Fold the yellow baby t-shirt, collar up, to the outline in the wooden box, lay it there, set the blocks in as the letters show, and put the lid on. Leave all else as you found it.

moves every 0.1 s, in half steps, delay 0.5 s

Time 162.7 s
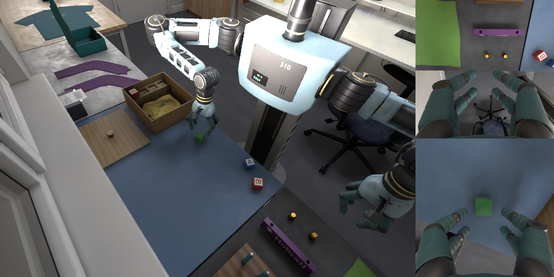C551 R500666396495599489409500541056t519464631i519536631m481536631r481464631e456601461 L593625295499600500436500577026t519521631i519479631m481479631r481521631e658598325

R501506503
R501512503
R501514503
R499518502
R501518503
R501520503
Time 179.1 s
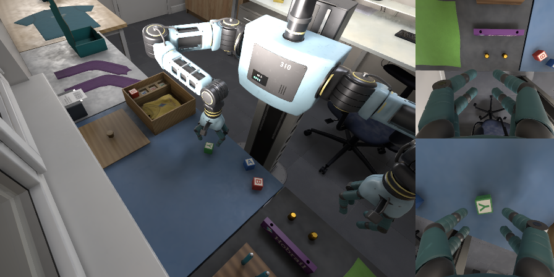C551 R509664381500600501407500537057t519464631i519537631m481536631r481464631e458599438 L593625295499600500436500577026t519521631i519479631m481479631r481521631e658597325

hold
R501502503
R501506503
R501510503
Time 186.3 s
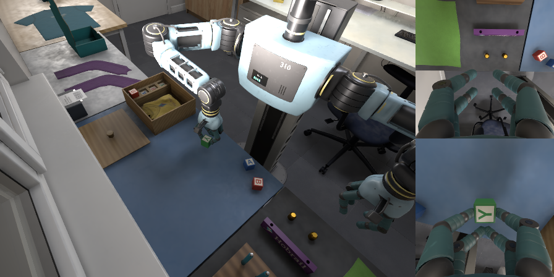C551 R507662382502600503416501555028t519478631i519523631m481505630r481495630e458598439 L593625295499600500436500577026t519521631i519479631m481479631r481521631e658598325

R450462539506538499500
R448468545504538500500
R444474552504538500500
R437476562504536500500
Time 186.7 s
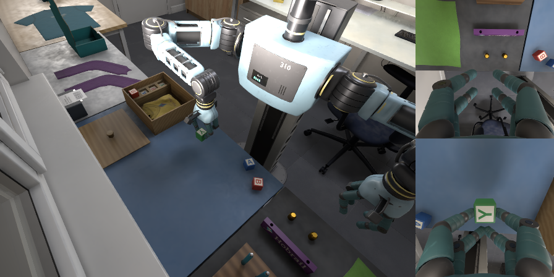C551 R502655385504600504433500574028t519478631i519523631m481505630r481495630e457595447 L593625295499600500436500577026t519521631i519479631m481479631r481521631e658598325

R431480572504536500500
R424482580504536500500
R423486586507536500500
R423490589507536500500
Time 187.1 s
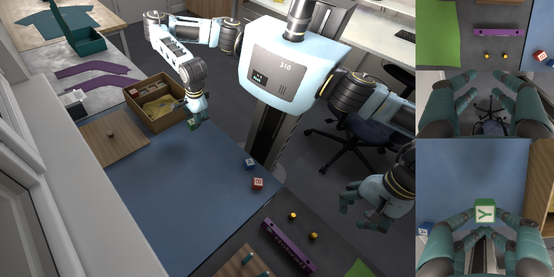C551 R493649392506600505451499587028t519478631i519523631m481505630r481495630e456594459 L593625295499600500436499577026t519521631i519479631m481479631r481521631e658598325

R427494591506538501500
R429498590506538501500
R433500595508536503500
R437502597508536503500
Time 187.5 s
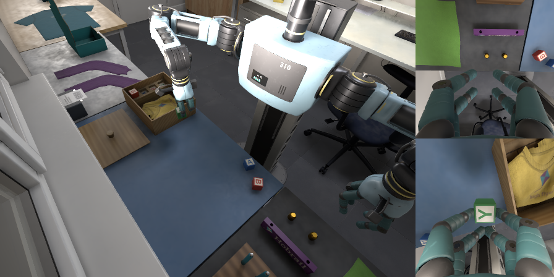C551 R482646403507600505468497595028t519478631i519523631m481505630r481495630e458595472 L593625295499600500436499577026t519521631i519479631m481479631r481521631e658598325

R442502600509536501500
R447504599506536501500
R453504593508536503500
R459504585508538503500e548514544
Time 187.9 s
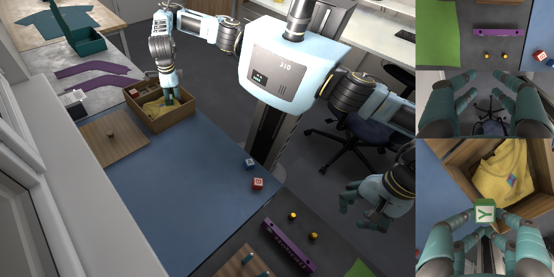C551 R470645418509599507490494599028t519478631i519523631m481505630r481495630e464597489 L593625295499600500436500577026t519521631i519479631m481479631r481521631e658598325

R467504576509538501500e539514532
R472506567508536503500
R479508560508536503500
R486510557508536503500
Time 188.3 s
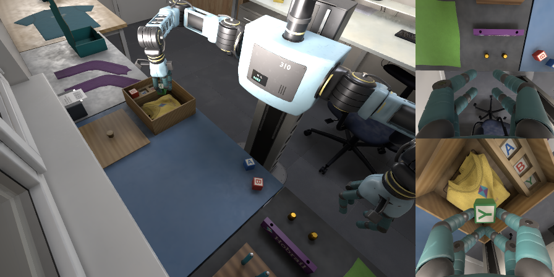C551 R459646437510599508514490599028t519478631i519523631m481505630r481495630e476600504 L593625295499600500436500577026t519521631i519479631m481479631r481521631e658598325

R489510552508536503500
R494510548508536503500
R495512542508536503500
R497512536508536503500
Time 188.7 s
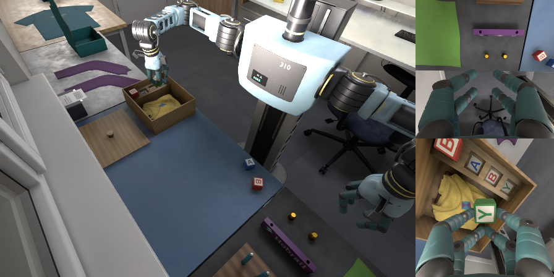C551 R453647449512599510535486593028t519478631i519523631m481505630r481495630e483602510 L593625295499600500436500577026t519521631i519479631m481479631r481521631e658598325

R497512527508534503500
R500512519506530501500
R501512513506526501500e505504503
R502512508504520500500e503508502
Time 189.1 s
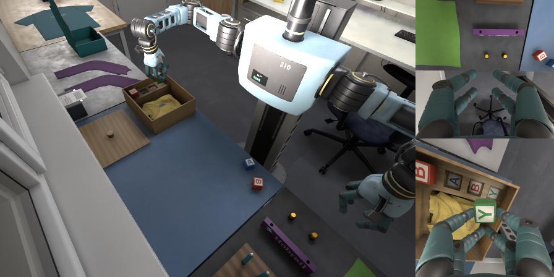C551 R452649457513598512554483582028t519478631i519523631m481505630r481495630e487602513 L593625295499600500436500577026t519521631i519479631m481479631r481521631e658598325

R503512507503516502500
R501514506503512502500
R501514506
R502512504
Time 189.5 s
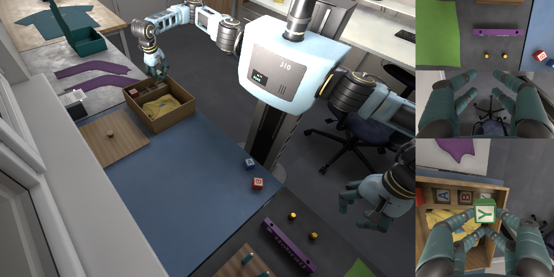C551 R451651461515598513569481570028t519478631i519523631m481505630r481495630e489602515 L593625295499600500436500577026t519521631i519479631m481479631r481521631e658598325

R502510504
R502510504
R501510503
R502510501
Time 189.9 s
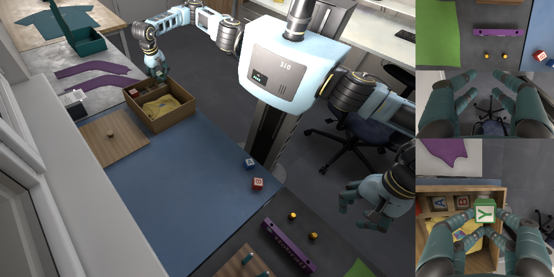C551 R451653461515598514574480564028t519478631i519523631m481505630r481495630e489603515 L593625295499600500436500577026t519521631i519479631m481479631r481521631e658597325

R502506501
hold
hold
hold
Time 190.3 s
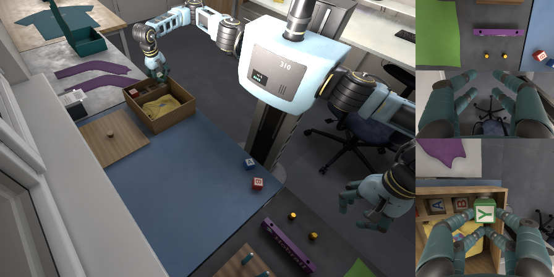C551 R452655462515598514574480564028t519478631i519523631m481505630r481495630e490603515 L593625295499600500436500577026t519521631i519479631m481479631r481521631e658597325

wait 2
R503500502498500499500
R502502504
R504504505
hold
R503504502
R503506502
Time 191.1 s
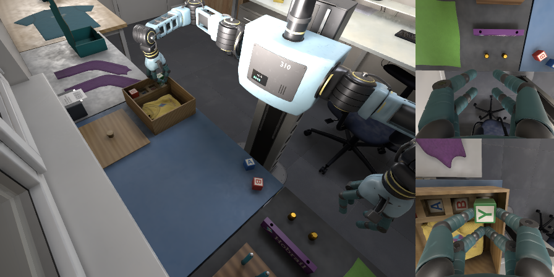C551 R452656462515598514574480564028t519478631i519523631m481505630r481495630e490603515 L593625295499600500436500577026t519521631i519479631m481479631r481521631e658597325

R503506502
R503506502
R502506501
R502508501t500514496i500475490
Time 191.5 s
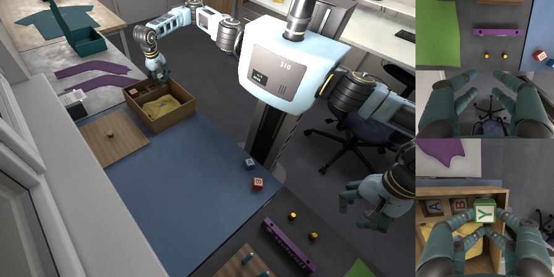C551 R452657462515598513574480564028t519478631i519523631m481505630r481495630e491603515 L593625295499600500436500577026t519521631i519479631m481479631r481521631e658597325

R502508501
R502506501
R502506501
hold
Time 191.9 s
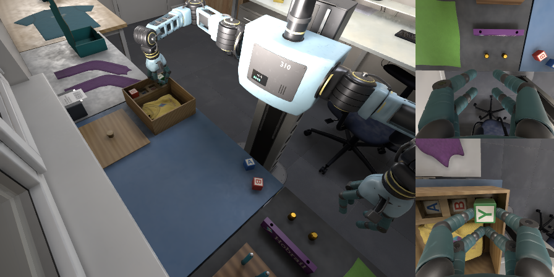C551 R452658463515598513574480564028t519478631i519523631m481505630r481495630e491603516 L593625295499600500436500577026t519521631i519479631m481479631r481521631e658597325

R502504501
R502504501
hold
R501502503
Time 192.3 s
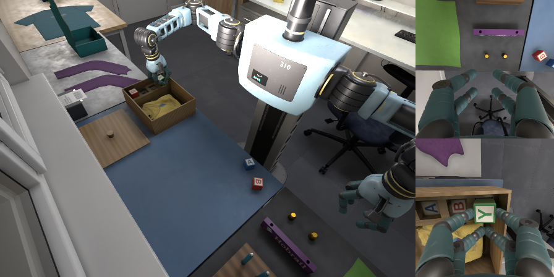C551 R452659463515598513574480564028t519478631i519522631m481505630r481495630e491603516 L593625295499600500436500577026t519521631i519479631m481479631r481521631e658597325

hold
hold
hold
Rt500497500i500498499
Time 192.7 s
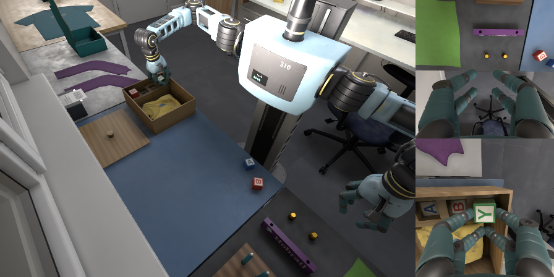C551 R452660462515598513574480564028t519478631i519522631m481505630r481495630e491602516 L593625295499600500436500577026t519521631i519479631m481479631r481521631e658597325

Rt500490500i500506500
hold
Rt500491499i500506500
Rt500499500i500503500
Rt500503500
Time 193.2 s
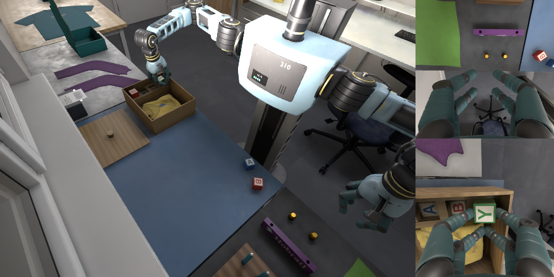C551 R452661463515598513574480564029t519477631i519522631m481505630r481495630e491602516 L593625295499600500436500577026t519521631i519479631m481479631r481521631e658597325

Ri500500501
Rt500503500i500498501
Rt500502500i500497501
Ri500496501
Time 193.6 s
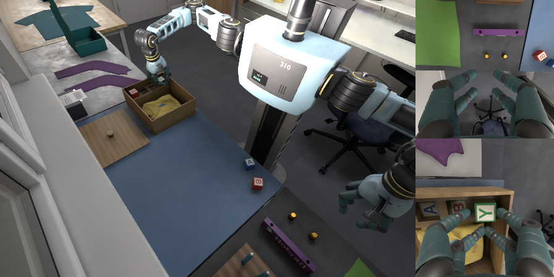C551 R452660463515598513574480564044t519467631i519527631m481505630r481495630e491602516 L593625295499600500436500577026t519521631i519479631m481479631r481521631e658597325

Ri500496500
Ri500496499
Ri500499499
Ri500503499
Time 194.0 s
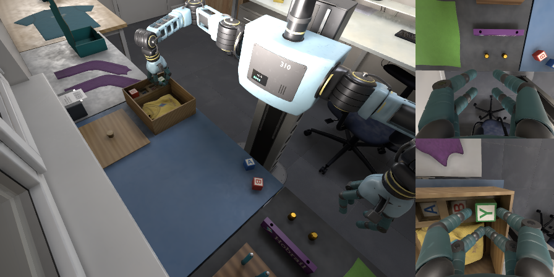C551 R452660463515598513574480564038t519471631i519526632m481505630r481495630e491602516 L593625295499600500436500577026t519521631i519479631m481479631r481521631e658597325

Ri500503499
Ri500503499
Ri500501500
hold
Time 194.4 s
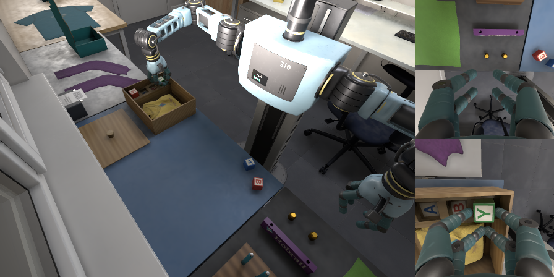C551 R452660463515598513574480564035t519472631i519523631m481505630r481495630e491602516 L593625295499600500436500577026t519521631i519479631m481479631r481521631e658597325

hold
hold
Ri500499500
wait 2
R502498501
R502494501
R502492501
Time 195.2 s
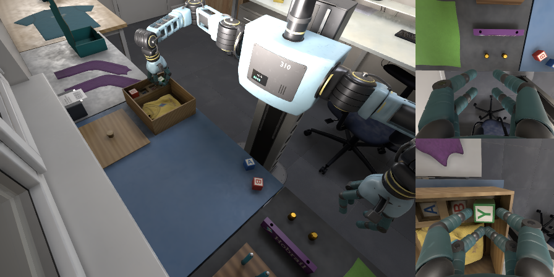C551 R452660463515598513574480564037t519472631i519526631m481505630r481495630e491602516 L593625295499600500436500577026t519521631i519479631m481479631r481521631e658597325

R500490500
R500488500
R500486500
R500484500
R500484500
R500484500
R500486500
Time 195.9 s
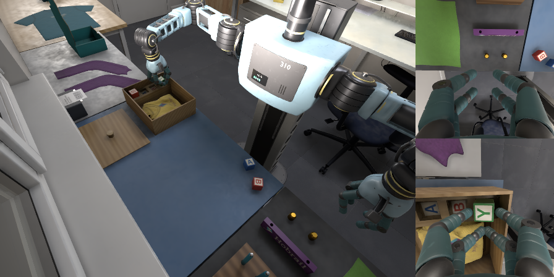C551 R452659463515598513574480564037t519472631i519525631m481505630r481495630e491602516 L593625295499600500436500577026t519521631i519479631m481479631r481521631e658597325

R498488499
R500490500
hold
hold
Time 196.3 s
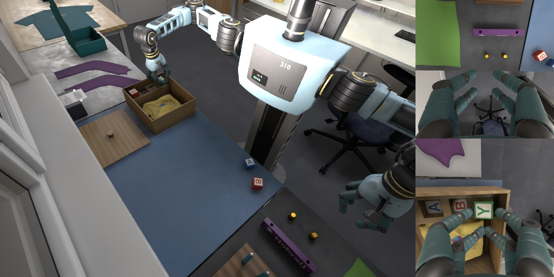C551 R452657462515598513574480564037t519472631i519525631m481505630r481495630e491602515 L593625295499600500436500577026t519521631i519479631m481479631r481521631e658597325

hold
R500500500
R498500499
R497502498
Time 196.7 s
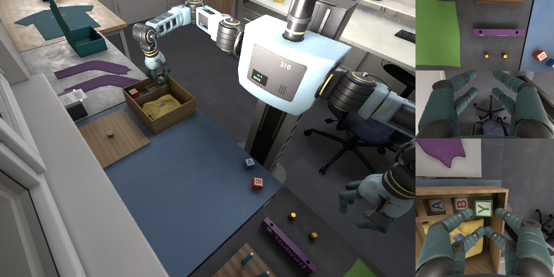C551 R452655462515598513574480564037t519472631i519525631m481505630r481495630e490602515 L593625295499600500436500577026t519521631i519479631m481479631r481521631e658597325

R495502497
R494502494
R494504494
R494504494
R493506496
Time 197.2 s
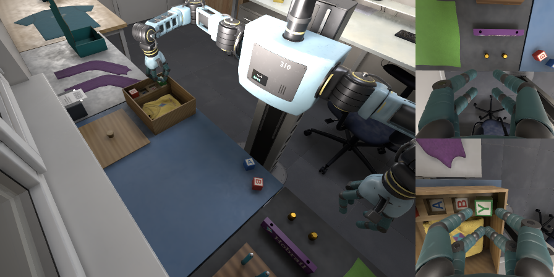C551 R451655462515598513574480564037t519472631i519525631m481505630r481495630e490602515 L593625295499600500436500577026t519521631i519479631m481479631r481521631e658597325

R495506497
R497508498
R500508500
R502508501
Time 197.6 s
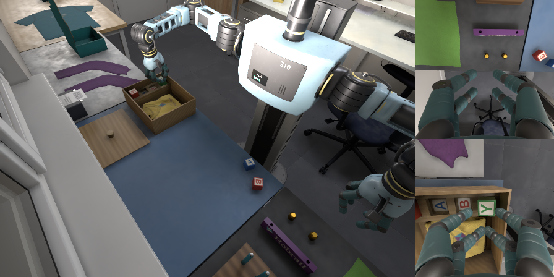C551 R450655461515598513574480564037t519472631i519525631m481505630r481495630e488602514 L593625295499600500436500577026t519521631i519479631m481479631r481521631e658597325

R502506501
R502506501
hold
R502504501i500497501
